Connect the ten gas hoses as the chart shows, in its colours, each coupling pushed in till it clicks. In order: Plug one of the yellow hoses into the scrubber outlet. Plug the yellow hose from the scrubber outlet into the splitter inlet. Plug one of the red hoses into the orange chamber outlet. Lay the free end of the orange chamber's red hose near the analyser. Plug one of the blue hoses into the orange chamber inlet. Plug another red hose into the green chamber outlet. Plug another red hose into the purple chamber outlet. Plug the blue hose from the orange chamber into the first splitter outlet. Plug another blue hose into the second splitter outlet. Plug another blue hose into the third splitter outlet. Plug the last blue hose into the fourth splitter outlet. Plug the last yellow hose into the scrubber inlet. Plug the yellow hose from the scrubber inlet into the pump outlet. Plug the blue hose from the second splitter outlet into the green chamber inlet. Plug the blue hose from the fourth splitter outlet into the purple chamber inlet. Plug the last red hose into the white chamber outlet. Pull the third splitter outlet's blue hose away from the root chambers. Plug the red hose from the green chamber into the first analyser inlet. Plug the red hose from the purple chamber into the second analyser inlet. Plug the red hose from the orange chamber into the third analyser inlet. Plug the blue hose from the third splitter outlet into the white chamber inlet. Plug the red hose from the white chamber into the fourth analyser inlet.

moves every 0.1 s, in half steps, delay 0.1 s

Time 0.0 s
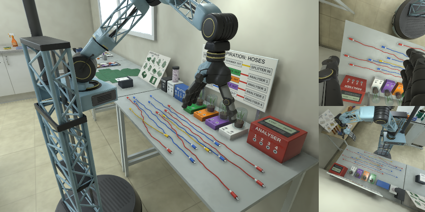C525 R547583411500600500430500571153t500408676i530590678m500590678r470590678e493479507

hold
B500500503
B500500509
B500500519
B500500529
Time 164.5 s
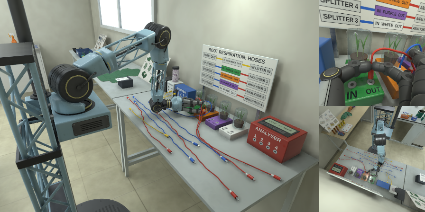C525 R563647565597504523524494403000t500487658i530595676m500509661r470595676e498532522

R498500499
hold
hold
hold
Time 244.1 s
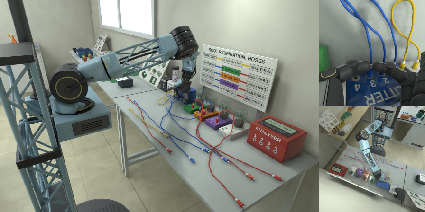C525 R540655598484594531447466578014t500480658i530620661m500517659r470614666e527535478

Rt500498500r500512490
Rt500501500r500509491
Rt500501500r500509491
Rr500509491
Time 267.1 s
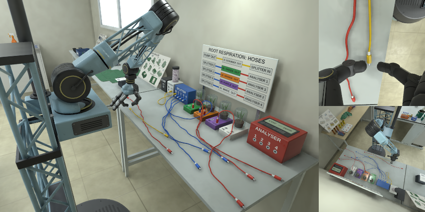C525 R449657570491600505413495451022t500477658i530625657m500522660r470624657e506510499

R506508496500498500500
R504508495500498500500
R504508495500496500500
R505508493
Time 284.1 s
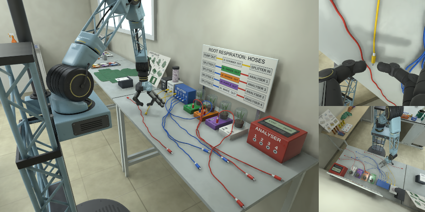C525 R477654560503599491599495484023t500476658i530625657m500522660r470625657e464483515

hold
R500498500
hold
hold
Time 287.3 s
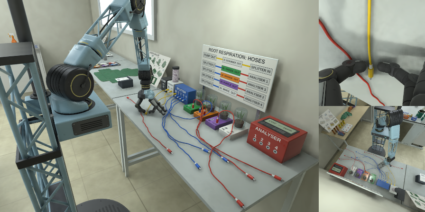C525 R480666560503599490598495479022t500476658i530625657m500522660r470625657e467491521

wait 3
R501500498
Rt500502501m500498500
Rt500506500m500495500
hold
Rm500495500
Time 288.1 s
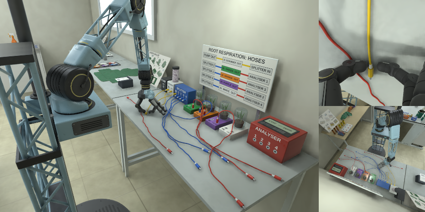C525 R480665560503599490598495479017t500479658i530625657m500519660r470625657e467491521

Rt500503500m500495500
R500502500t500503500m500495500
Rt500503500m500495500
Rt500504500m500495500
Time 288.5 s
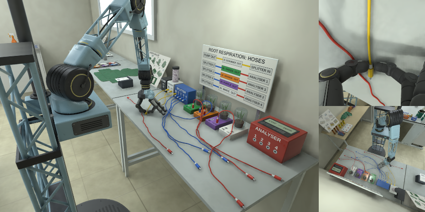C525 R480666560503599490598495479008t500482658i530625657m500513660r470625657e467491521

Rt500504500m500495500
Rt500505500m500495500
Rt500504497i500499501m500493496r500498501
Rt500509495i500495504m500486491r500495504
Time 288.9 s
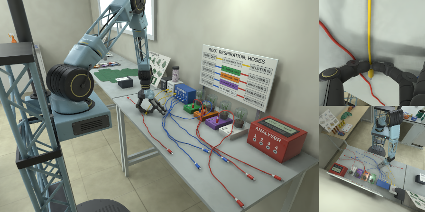C525 R480665560503599490598495479002t500485659i530624657m500510661r470625657e467491521

Rt500510494i500492507m500484490r500493506
R501496498i500492507r500492506
R501492498t500508496i500492506m500487493r500492506
R500488500t500506497i500496503m500491495r500492506
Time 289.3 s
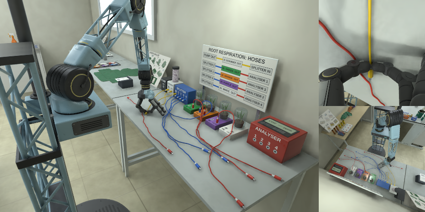C525 R480665560503599490598495479000t500485658i530617664m500508660r470616664e466490521

R500482500t500504498m500494497r500493505
R500470500r500498502
R500464500i500501499m500494497r500502499
R500474500t500504498i500502498r500504497
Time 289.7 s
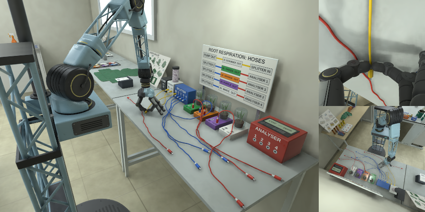C525 R480660560503599490598495478000t500485658i530614666m500509660r470611668e465487518

Rr500504497
Ri500501499
hold
R499498502500498500500
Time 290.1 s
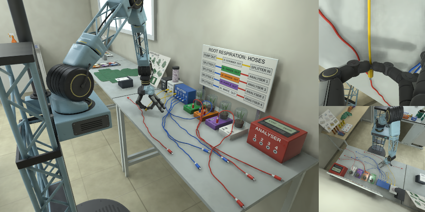C525 R480658560503599490598495479001t500485659i530615664m500509661r470615665e465486517

R501494518500486500500
R503486536502472501500
R503480555503456503500
R505474569505444504500
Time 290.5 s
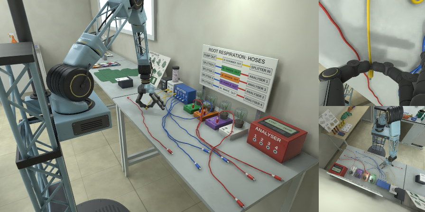C525 R480656567504600492600496498001t500485659i530615664m500509661r470615665e467486516

R507472578505440504500
R506472580506438502500e536516491
R507472578506438502500
R507472578507438503500
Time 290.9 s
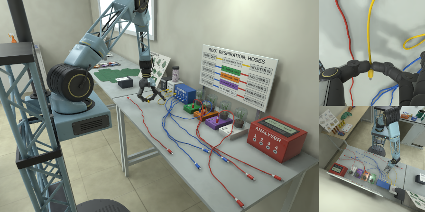C525 R482650584504600497591498542001t500485659i530615664m500509661r470615665e474490515

R506474582508438501500
R506478582506438500500
R507482585506438500500
R509490584506438500500
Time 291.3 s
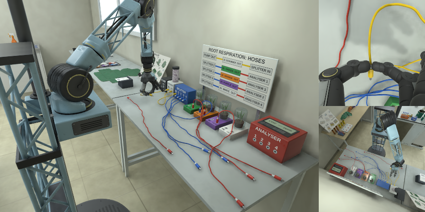C525 R483645602503600503562496578001t500485659i530615664m500509661r470615665e480496516

R507498585508436501500e542560515
R506508587508436501500
R509516585508438501500
R506522587508438501500
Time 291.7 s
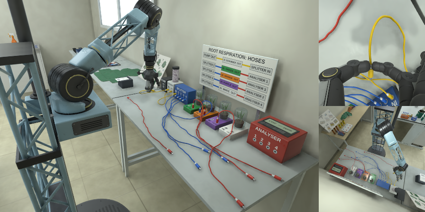C525 R485646620499600508520492598001t500485659i530615664m500509661r470615665e488510520

R507524585509438499500
R507526585512438498500
R507526585513438499500
R507526585514440497500e510592530
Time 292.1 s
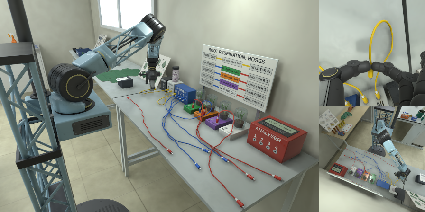C525 R486651638494599513474486596001t500485659i530615664m500509661r470615665e492529527

R511524580514444497500
R516524573512452496500
R526520554510472497500
R528516533505490498500
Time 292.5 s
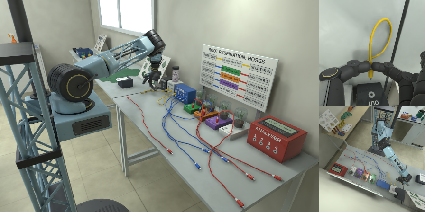C525 R489656654490598517444480580001t500485659i530615664m500509661r470615665e491547533

R523506513
hold
R500500500
hold
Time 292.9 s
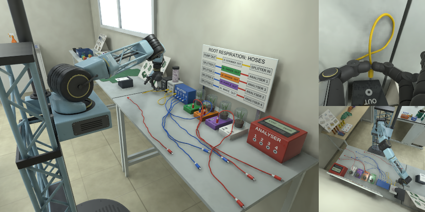C525 R492657655491598518443480580001t500485659i530615664m500509661r470615665e490550534

hold
R504496502
R507494503
R509494504
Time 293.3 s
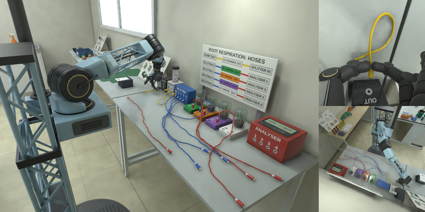C525 R493657656491598518443480580001t500485659i530615664m500509661r470615665e490550535

R509496504
R509494504
R509494504
R509494504
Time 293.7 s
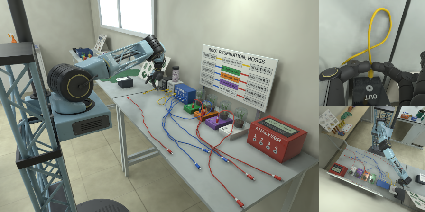C525 R495656657491598518443480580001t500485659i530615664m500509661r470615665e490550535

R509494504
R509494504
R509494504
R509494504
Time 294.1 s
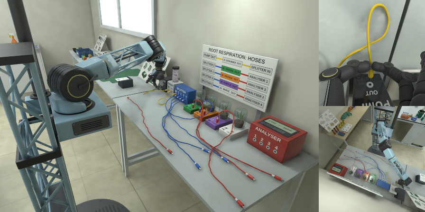C525 R497655657491598518443480580001t500485659i530615664m500509661r470615665e489551535

R509494504
R509494504
R509496504
R509500504
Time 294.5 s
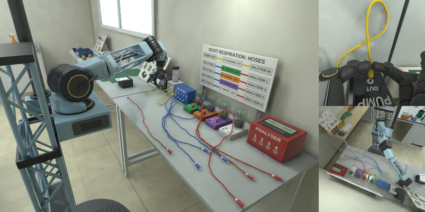C525 R499653658491598518443480580001t500485659i530615664m500509661r470615665e489552536

R507504505
R506506507
R506506507
R505506504
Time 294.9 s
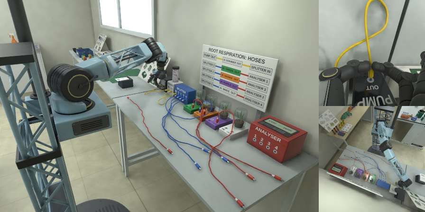C525 R500655660491598518443480580000t500485659i530615664m500509661r470615665e487555537

R505504504
R505504504
R503504503
R503504503
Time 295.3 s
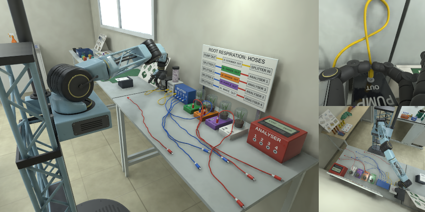C525 R501656661491598518443480580000t500485659i530615664m500509661r470615665e486557538

R503504503
R503504503
R503504503
R506502502
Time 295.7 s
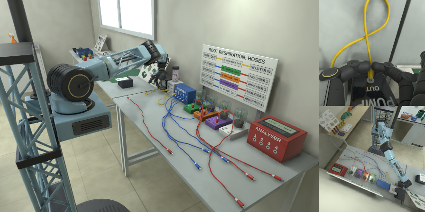C525 R502657661491598518443480580000t500485659i530615664m500509660r470615665e485559539

R501498498
hold
hold
hold
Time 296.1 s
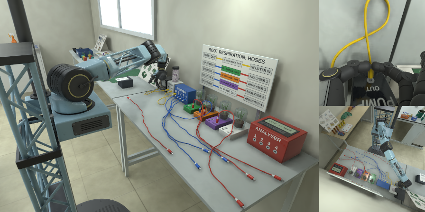C525 R502657661491598519443480580000t500485659i530615664m500509660r470615665e486558539

hold
hold
R500492504
R501488509
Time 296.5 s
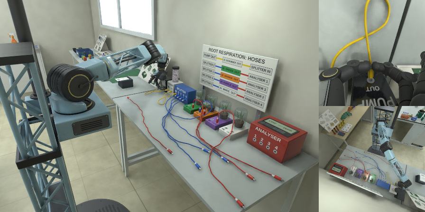C525 R502656661491598518443480580000t500485659i530615664m500509660r470615665e485558539

R504490512
R509494510
hold
Rt500505497i500498502m500493496r500499500
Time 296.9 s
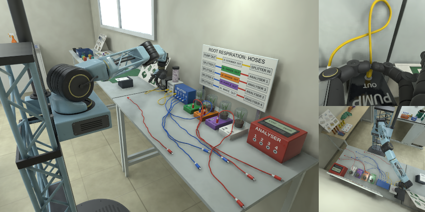C525 R502655663491598518443480580000t500485659i530615664m500508660r470615665e483560541

Rt500506496i500497502m500492495r500499501
Ri500496503m500491495r500497502
Rt500507496r500496503
Ri500497502m500490494r500498501
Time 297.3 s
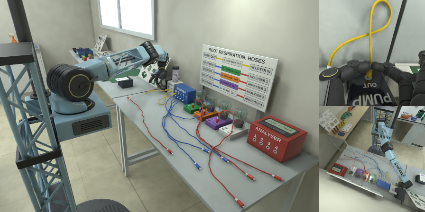C525 R502655663491598518444480580000t500485659i530612667m500508660r470612667e483560541

R506498502t500508495i500497502m500489493r500498501
R511496505i500497502m500488493r500497502
R516496504t500509495i500497502m500487493r500495503
R519496506
R522496509t500510494i500497502m500486492r500496502
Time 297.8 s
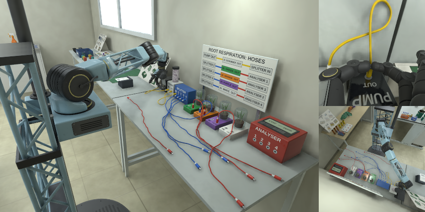C525 R502655663491598518443480580000t500485659i530608670m500508660r470608670e483561541

R519498508t500511493m500485490r500496502
Rt500512493i500497501m500484490r500496502
Ri500498501m500483489r500496502
Rt500513492i500497502r500496502
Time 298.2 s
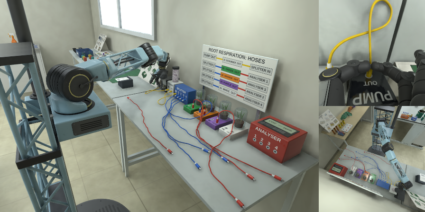C525 R503655664490598518444480580000t500485659i530604672m500508661r470603672e482562542

Ri500495503m500482488r500496502
Rm500481488r500496502
Rt500514491i500497501m500481487r500496502
R507496503i500498501r500496502
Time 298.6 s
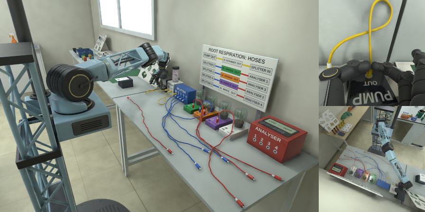C525 R503655664491598518444480580000t500485659i530600674m500507661r470598674e482562542

R502498501i500498501
Rt500509493i500505497m500488491r500506497
R503498499t500500497i500516490m500501496r500520489
Rt500494498i500519488m500511499r500521487
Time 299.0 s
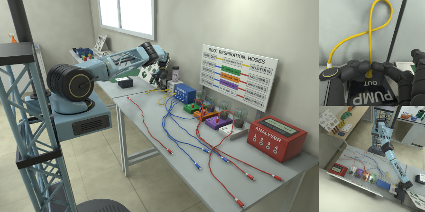C525 R503655663491598518444480580000t500485659i530604672m500508660r470604672e483561541

Rt500493499i500518487m500513500r500516489
Rt500492501i500513490
Rt500494501m500505501r500506495
Rt500497500m500501500
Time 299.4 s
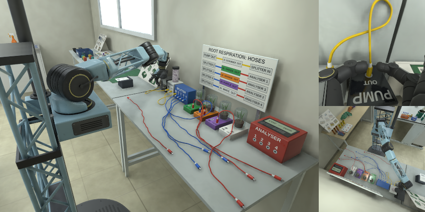C525 R504655663491598519443480580019t500478658i530624657m500520660r470616664e483560541

Rt500500499r500506495
Rt500501500
Rr500505496
Rr500505496
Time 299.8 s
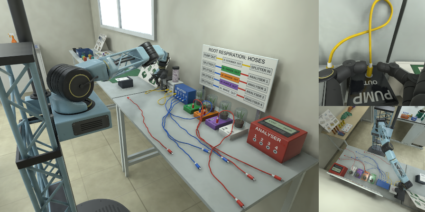C525 R503655663491598519443480580020t500477658i530625657m500520660r470621660e483561541

hold
R501496498
R499478493r500502498
R497456486
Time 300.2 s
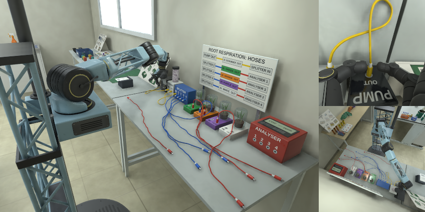C525 R503654663491598518443480580019t500478658i530625657m500520660r470623659e483559541

R497440471498498499500
R497440449r500503497
R500456420494494500500
R503472396490492498500t500499500m500501500e559422429
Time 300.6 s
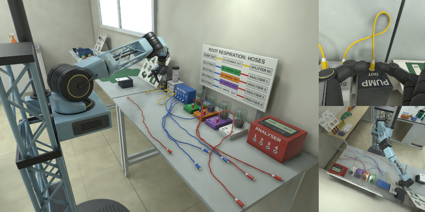C525 R502642653492598517441482579019t500478658i530625657m500520660r470622659e492542531

R504482383487494499500
R503484376487496499500
R502484373488498497500t500499500m500501500
R502484372488500497500
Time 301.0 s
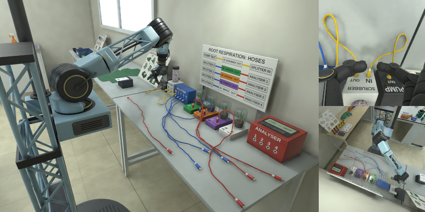C525 R503639627494599510438489578021t500477658i530625657m500521660r470622659e501524515

R504484372487504499500e522430425
R504484372487504499500e517434425
R502484372488506497500e510432428
R502484372488508497500e503430430
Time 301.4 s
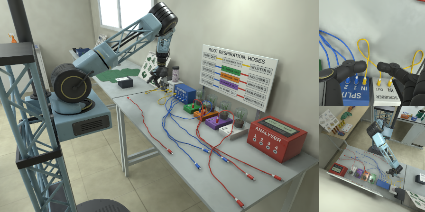C525 R504636600497600503441496580022t500477658i530625657m500521660r470622659e505508498

R502484373490510498500e498434430
R504486372490512498500e494436431
R504486372490514498500e487438430
R502484372490516498500e483438430
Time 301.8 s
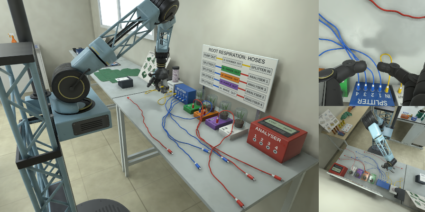C525 R504633573500600497448502585022t500477658i530625657m500521660r470622659e503493483

R504486372492520499500e481442430
R511488373494522500500e482446428
R523496373496524500500e484456429
R537504377496528500500e490466429
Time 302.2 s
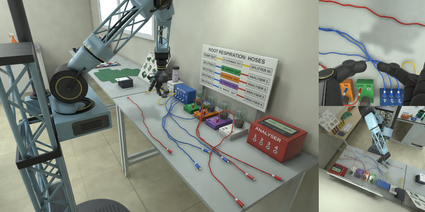C525 R506631546500600494462506592022t500477658i530625657m500522660r470622659e499481468

R550514382498534499500e499478433
R560520388500538500500
R566524391502538501500
R565524393502538501500
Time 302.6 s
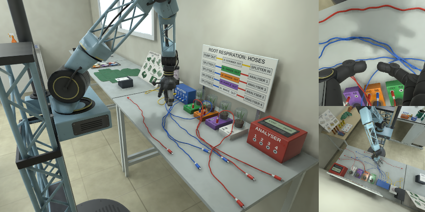C525 R518634522499600494487505599022t500477658i530625657m500522660r470622659e499477453

R567524393503540499500
R568524391503540497500e504500441
R566526391504538495500e504502443
R566526391502538494500e504502448
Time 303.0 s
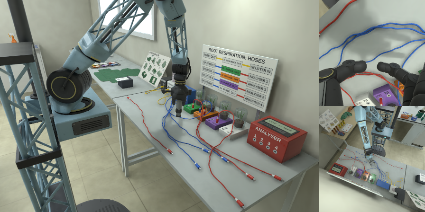C525 R532640499499600498516502599022t500477658i530625657m500522660r470622659e500477441

R565524393503538493500e504502454
R565524393503538493500e502504458
R565524393502538490500e504506463
R564524394502536490500
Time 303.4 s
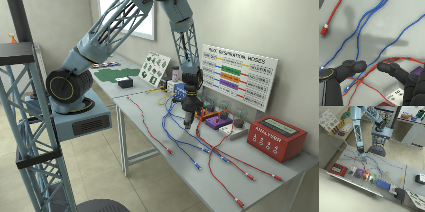C525 R546645476503600500543499590022t500477658i530625657m500522660r470622659e501479431

R561526397500534489500
R559530403500530489500
R541536437499520491500
R518544471
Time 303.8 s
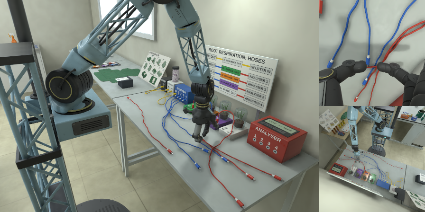C525 R558652457509600499561495579022t500477658i530625657m500522660r470622659e504482426

R504532495
R499512502
hold
R497500501500500500500
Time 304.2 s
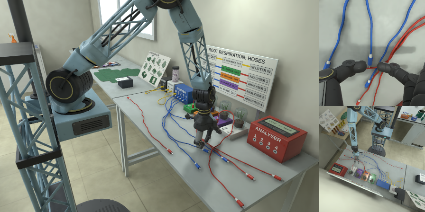C525 R558656456510599499562495579022t500477658i530625657m500522660r470622659e506484428

hold
hold
R500502500
R499508502
R498510504500502500500
